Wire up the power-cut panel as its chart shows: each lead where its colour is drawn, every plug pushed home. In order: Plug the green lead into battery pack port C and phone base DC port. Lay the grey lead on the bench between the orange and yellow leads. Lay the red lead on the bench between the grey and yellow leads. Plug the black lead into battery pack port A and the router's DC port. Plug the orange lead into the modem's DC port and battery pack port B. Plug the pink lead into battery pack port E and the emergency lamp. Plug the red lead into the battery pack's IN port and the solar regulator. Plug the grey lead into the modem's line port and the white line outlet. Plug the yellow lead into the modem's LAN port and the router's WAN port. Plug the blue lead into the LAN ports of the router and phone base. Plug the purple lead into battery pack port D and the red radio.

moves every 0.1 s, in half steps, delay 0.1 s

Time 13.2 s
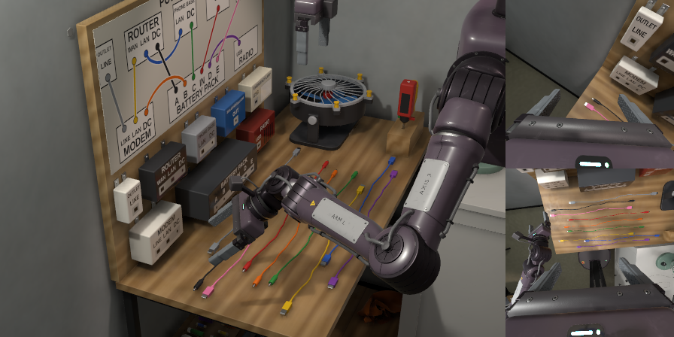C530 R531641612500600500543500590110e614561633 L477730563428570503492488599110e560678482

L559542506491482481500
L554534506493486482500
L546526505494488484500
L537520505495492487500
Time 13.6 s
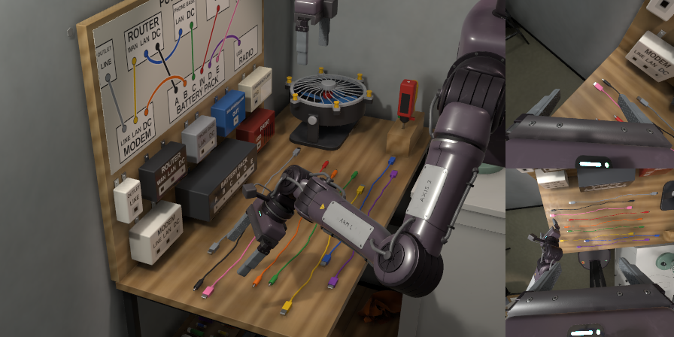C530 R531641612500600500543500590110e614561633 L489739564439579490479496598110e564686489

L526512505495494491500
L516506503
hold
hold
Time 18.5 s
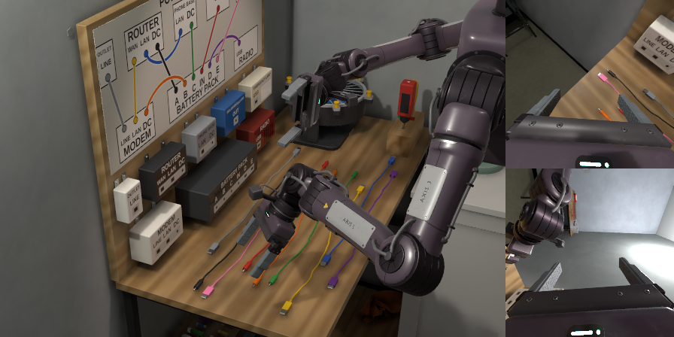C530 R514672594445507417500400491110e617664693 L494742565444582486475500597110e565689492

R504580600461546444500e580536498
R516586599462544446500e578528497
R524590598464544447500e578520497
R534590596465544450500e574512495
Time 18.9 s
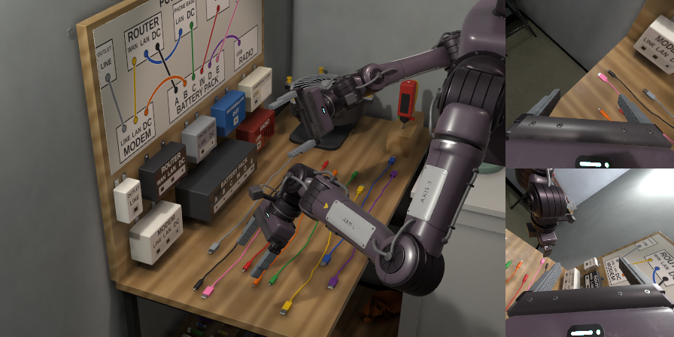C530 R514690616424515437460412527110e636672693 L494742565444582486475500597110e565689492

R545590592466544452500e572504495
R553588589470544454500e568498495
R559582585473544457500e563492495
R564578578473542462500e559486495
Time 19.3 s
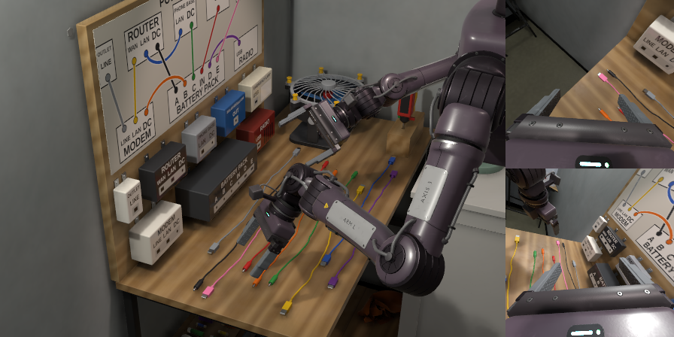C530 R523710637415532459448442562110e652673692 L494742565444582486475500597110e566689492

R568574574475542463500e554482496
R570570570478542466500e549480498
R572562565481540470500e544478500
R573554558482538472500e538476499
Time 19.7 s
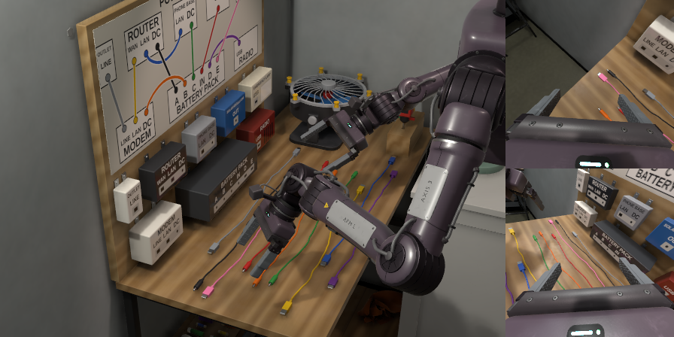C530 R538727654416550478460470587110e665669692 L494742565444582486475500597110e565689492

R571548553483536473500e533474499
R569542548486534476500e529476500
R567538542489532480500e526476501
R564532539491532481500e522476501
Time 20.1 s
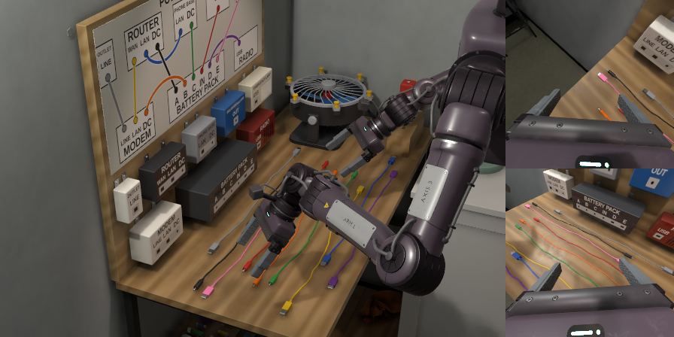C530 R553738666424565493481489598110e673662692 L494742565444582486475500597110e565689492

R559526535492530483500e517476501
R555522529493526486500e514478502
R550520526493524486500e510480502
R547516523495522487500e507480503
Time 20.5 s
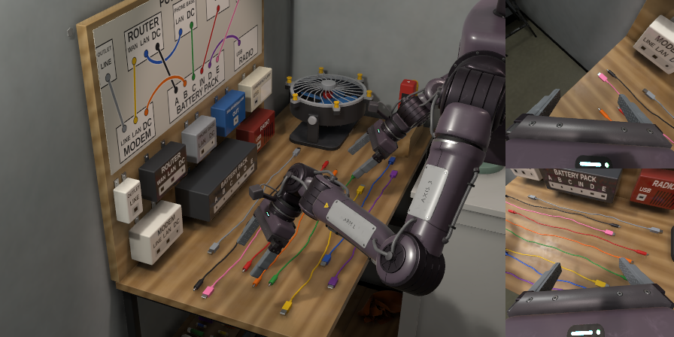C530 R566744674433574505503497600110e678656692 L494742565444582486475500597110e565689492

R542512519496520489500e508484501
R537510516497518492500
R529508513498514495500
R526506509498512495500
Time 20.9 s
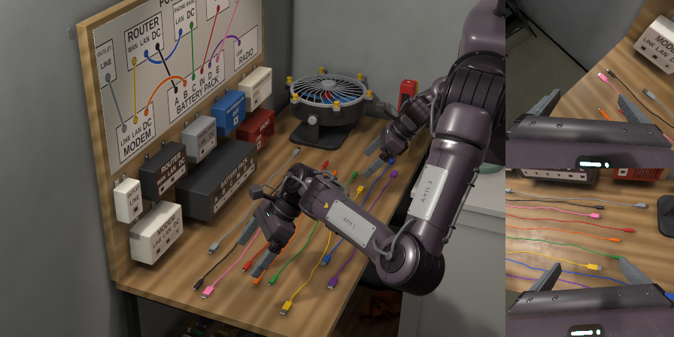C530 R575748679440579512518500598110e679652693 L494741565444582486475500597110e565689492

R523504508498510495500
R517502505500508496500
R512502503501506498500
R508500501500504500500
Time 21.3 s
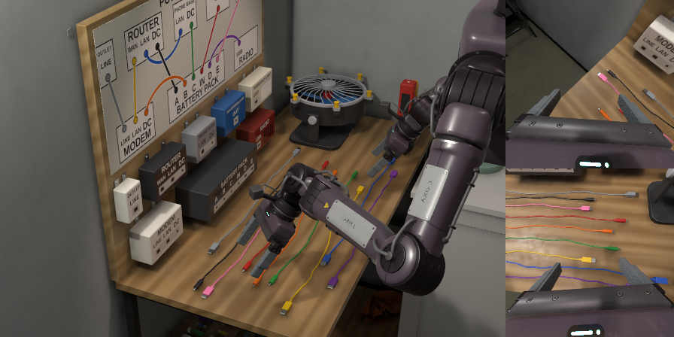C530 R580749681444581515525500597110e679649694 L494741565444582486475500597110e565689492

R506500501
hold
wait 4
R502496496
hold
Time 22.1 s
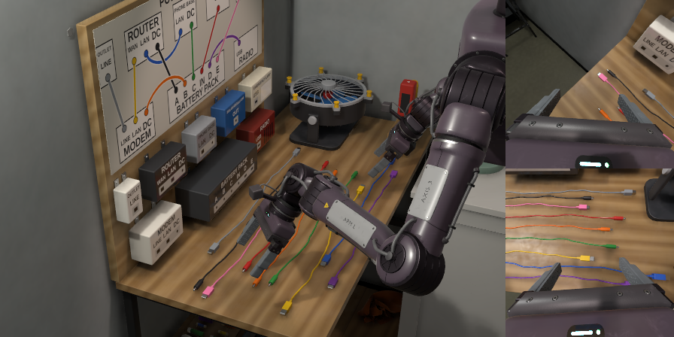C530 R581749682445582516528500596110e679648694 L494741565444582486475500597110e565689492

hold
hold
E491501
E467503
E434505
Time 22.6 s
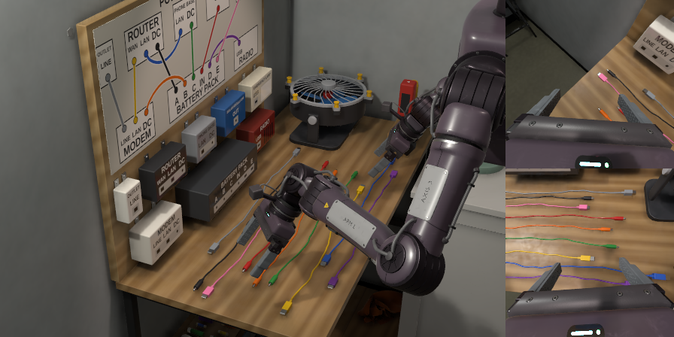C530 R581749681445582516528500596110e679648694 L494741565444582486475500597110e565689492

E402507
E380509
E372510
E380510
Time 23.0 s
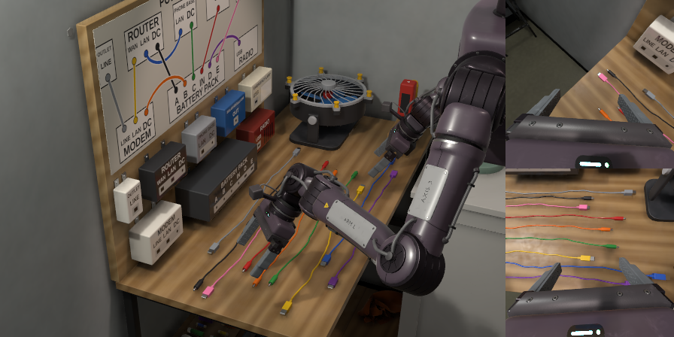C530 R581749681445582516528500596110e679648694 L494741565444582486475500597110e565689492

L502498498 E403508
E438505
hold
hold
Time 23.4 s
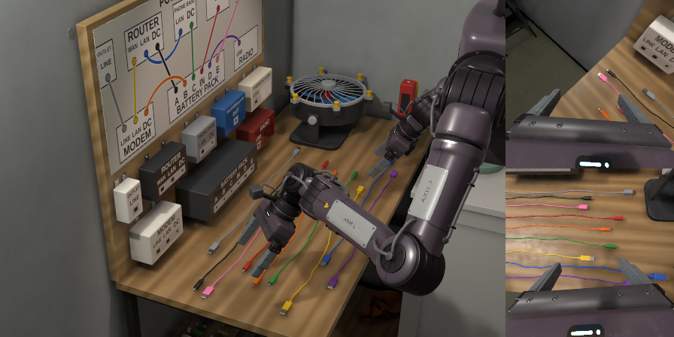C530 R581749681445582516528500596110e679648694 L494741565444582486475500597110e565689492

hold
hold
hold
hold
R500498500500506500500 L503500501500498500500
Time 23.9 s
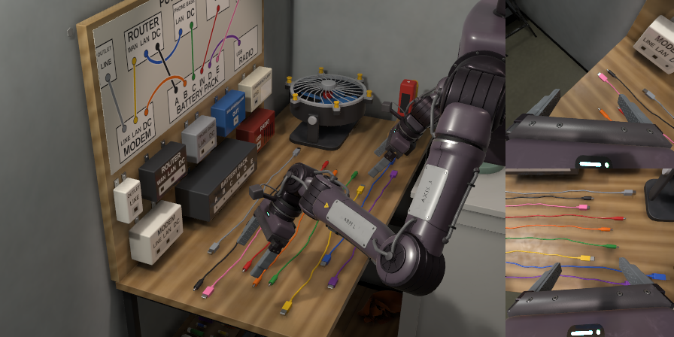C530 R581749681445582516528500596110e679648694 L494741565444582486475500597110e565689492

R499500503499512498460e512522488 L505502502500494500460
R495500509500520500460 L507506505502490499460
R495502513500528500460 L509508509502486499460
R494500514500534500500 L511510510500484500500
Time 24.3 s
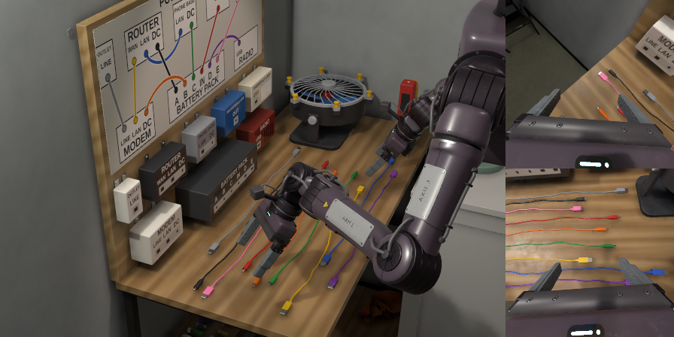C530 R580749683446582521536500593110e681652692 L495742566445582483471500596110e564689494

R492502515500536500500 L511510508500484500500
R494502516502538499460 L511510510500482500460
R494500516502538499460 L513510509500482500460
R494500514500536500460 L514510511500484500460
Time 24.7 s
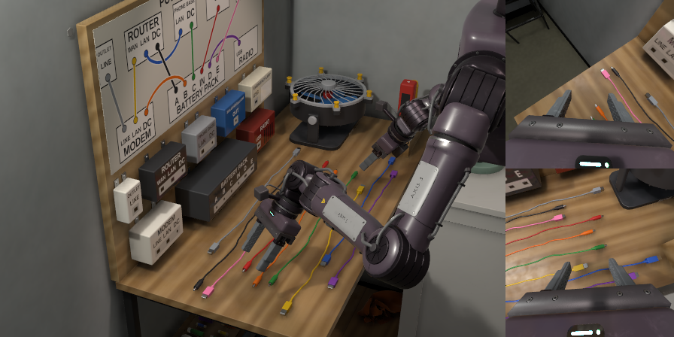C530 R579750687454582534560500580071e682663686 L497745568448582476459500591069e560690498

R495502513500536500460 L511512510500484500468
R495502513500536500466 L512510512500482500500
R494502514500536500500 L511510510500482500500
R494502514500536500500 L512510512502482499500
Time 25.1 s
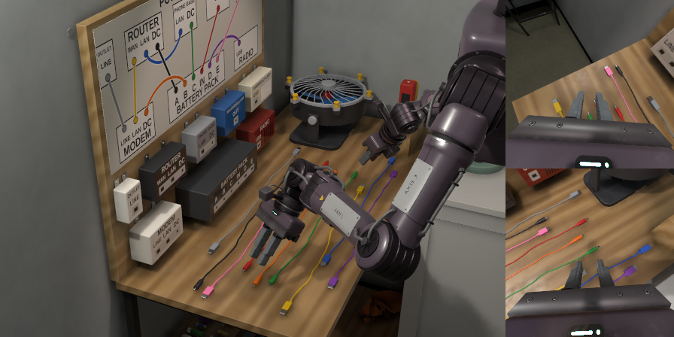C530 R577750691467582546582500558022e680674680 L500747572452582469446500584022e558691504

R495500513500536500500 L511510510502482499500
R495500513502536499500 L514510511500484500500
R494502512502536499500 L514510511500484500500
R494504512500536500500 L512510512500482500500
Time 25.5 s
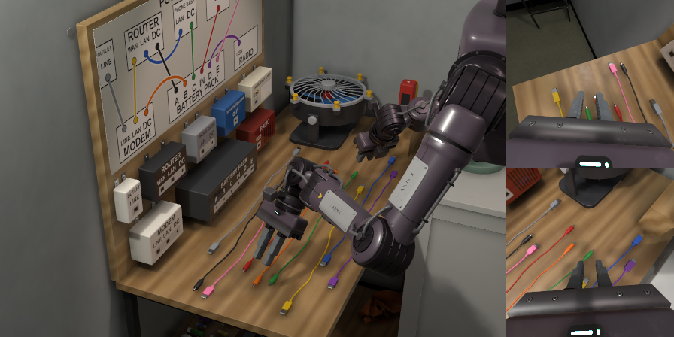C530 R575751694482582554595500533022e673681677 L502750574456582463435500576022e557692510

R497504512500538500500 L513512509500482500500
R497506512500538500500 L513512509500482500500
R496510511500536500500 L512512512500482500500
R496512511500536500500 L512514512500484500500
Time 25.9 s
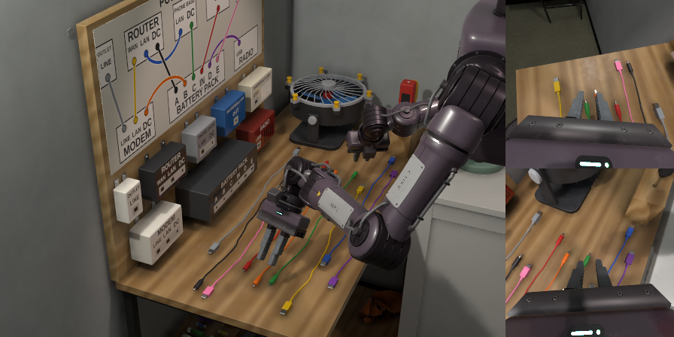C530 R574753697496582556600500508022e664687676 L505753577461582458426500567022e556694516

R494514512500536500500 L514514511500484500500
R494514510500536500500 L514514511500482500500
R495514509502536499500 L512514512500482500500
R497512508502534499500 L512514512500484500500
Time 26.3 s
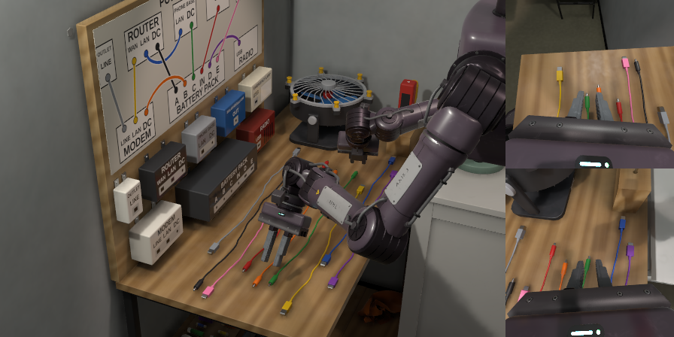C530 R573756700513582555597500477022e654691673 L508756580468582452417500556022e556695522

R496510506500532500500 L513512509500486500500
R497508504501524502500 L509508505500490500500
R499504503501514502500 L506504504502492499500
R500500500500506500500 L504502500
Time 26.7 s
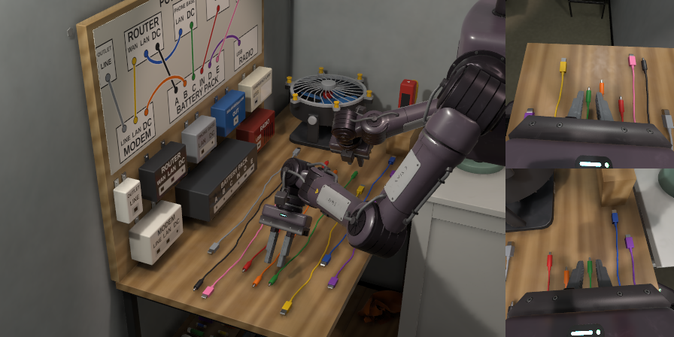C530 R572759701524582552591500458022e646694671 L509759582473582449412500548022e557696528

R501498497500502500500
hold
R502498499
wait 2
L500500496
hold
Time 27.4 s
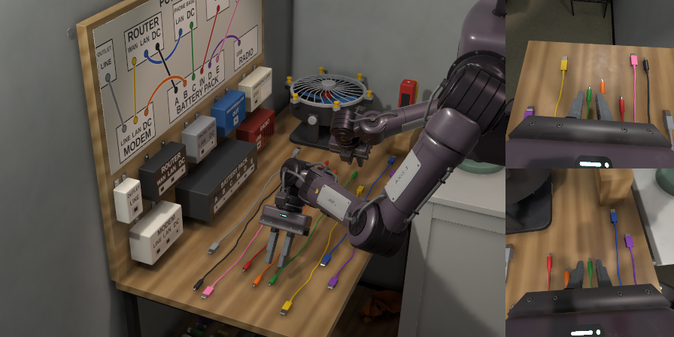C530 R572759702525582551589500455022e645694671 L510759582474582449411500546022e558696528

L500498496
hold
hold
hold
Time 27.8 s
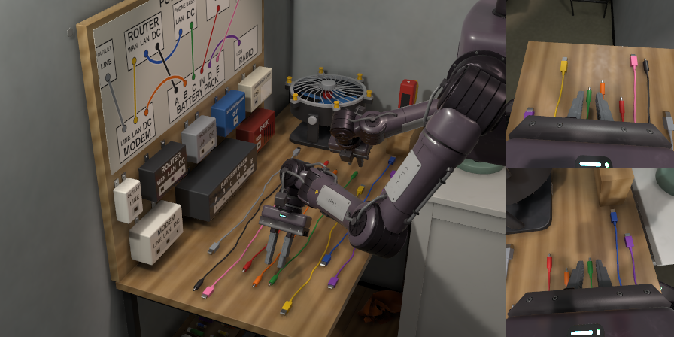C530 R572759702525582551589500455022e645694671 L509759582474582450411500546022e558696528

R499520498500502500500 L499522494499500503500
R499540498 L497542490
R498538496502502499500 L498540492
R501528497 L501528497
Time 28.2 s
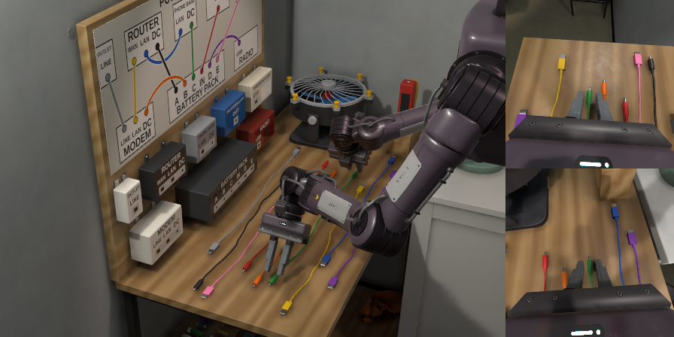C530 R572765702526582551589499454022e644695669 L509765581473582449411500546022e558696529

R502520499 L502520499
R503514496 L502514499
L502506499
hold
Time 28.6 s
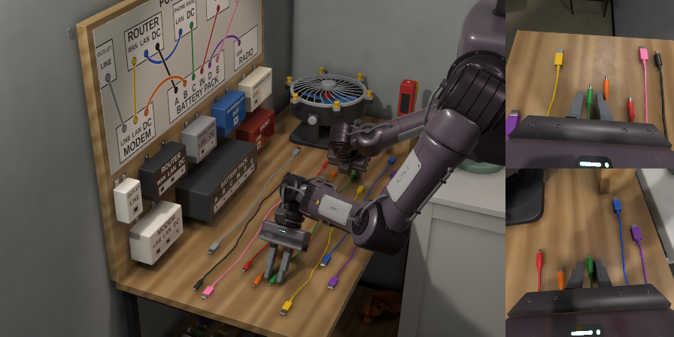C530 R572769702527582551589500454022e642696668 L509769581473582449411500546022e560697531

hold
R501500497500500500478 L501502497500500500478
hold
hold
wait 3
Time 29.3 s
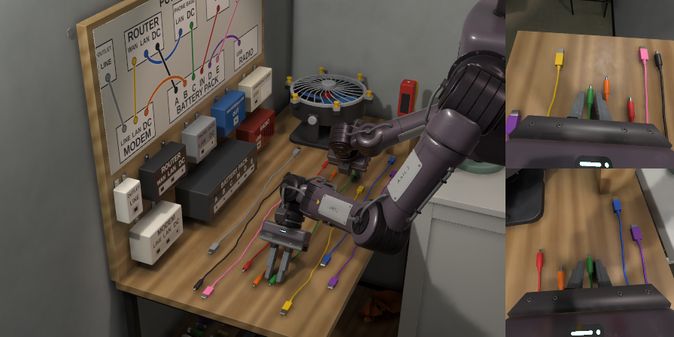C530 R572769701526582551589500454016e642696668 L509769581473582449411500546011e560697531

hold
R502500499
hold
hold
R502490499 L499492498
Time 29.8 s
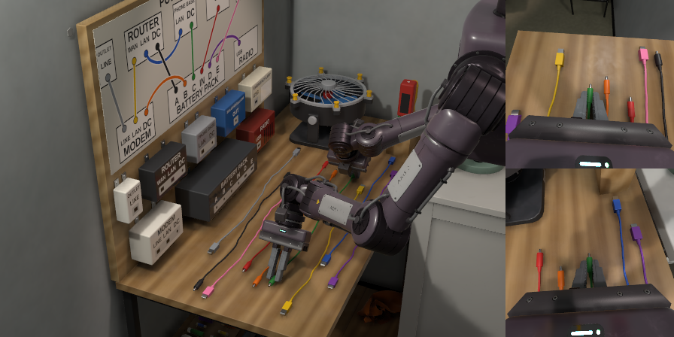C530 R572769701526582551589500454010e642696668 L509769581473582449411500546010e559697531

R501478497500498500500 L499480498500502500500
R497458495500492500500 L501458502500508500500
R494440487500486500500 L507440510501514502500
R490428480500478500500 L509430518501522502500
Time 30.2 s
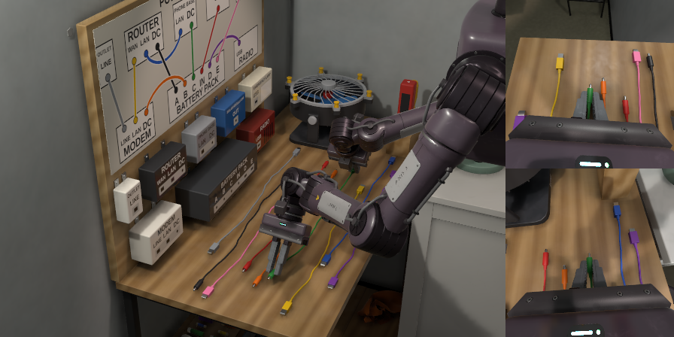C530 R571763701524582552591500458010e644695670 L509763582471582450413500550010e558697529

R486426476500470500500 L508426525500530500500
R481428478500464500500 L507428532499534498500
R476430483500464500500 L506434539499536498500
R472432487500464500500 L505440547500536500500
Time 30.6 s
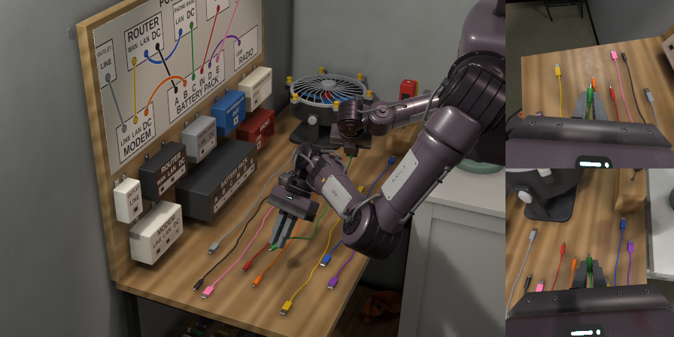C530 R567747696511582556598500481010e649691675 L511747588460582459427500569010e554694524

R467434491500464500500 L503444552500534500500
R464436495500464500500e506504495 L502448555500532500500
R462438496500462500500 L503450556500534500500
R464438495500464500500 L504450558500534500500
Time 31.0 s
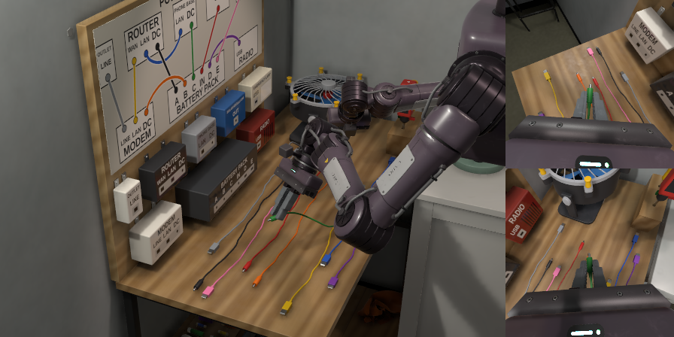C530 R560734695497582557600500505010e651689677 L511737599452582468445500583010e551692526

R467436496500464500500 L504448558501534502500
R464436495501464502500 L503450556503534501500
R463438493501464502500 L503450556502532499500
R463438493502464499500 L503450556500532500500
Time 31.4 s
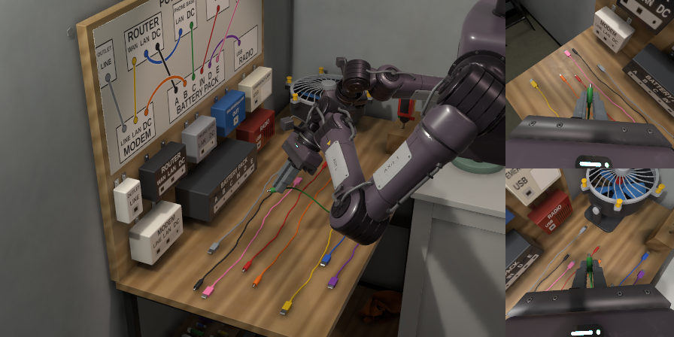C530 R551719694479582553593500536010e651692672 L512724614445582484472499596010e549691532

R463438493502462499500 L503450556500534500500
R463436493500462500500 L503450556500534500500
R465436492500464500500 L505448556500534500500
R468438493501466502500 L505450553503532501500
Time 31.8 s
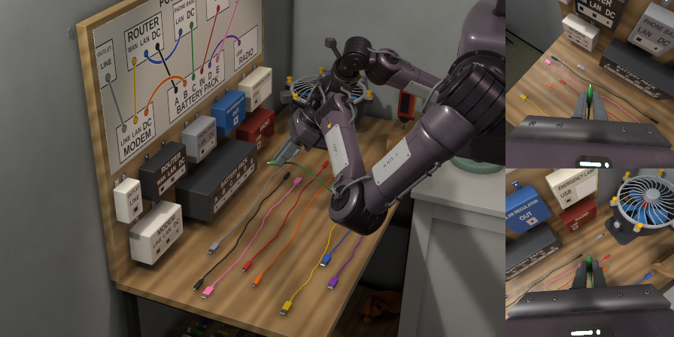C530 R543705693465582545579500561010e645699661 L512713627443582498497500600011e549690539

R470446492501468502500 L506456548503528501500
R479458493500476500500 L505466538500522500500
R487472495502484499500 L502478523500514500500
R494486496 L502490508
